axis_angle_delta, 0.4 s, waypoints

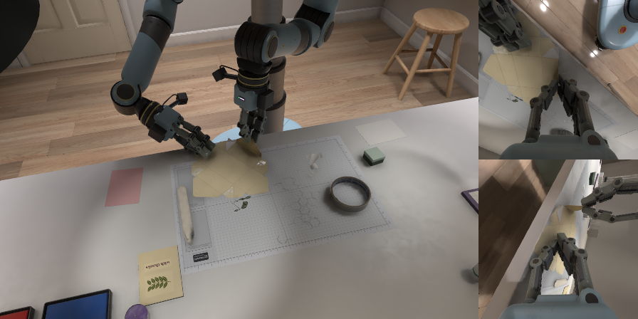R 499 124 14, -13 89 -44, -6 44 90, 0. L 432 200 42, 12 -2 -99, -98 14 -12, 0. Camera 918 511 580, -56 -39 -73, -54 84 -4

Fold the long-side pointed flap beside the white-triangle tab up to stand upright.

right position: -0.1 0.0 -0.1; rotation: -0.04 1.00 -0.02 0.2; gripper: 0.0
left position: 0.7 0.0 0.1; rotation: 0.16 0.99 0.01 10.5
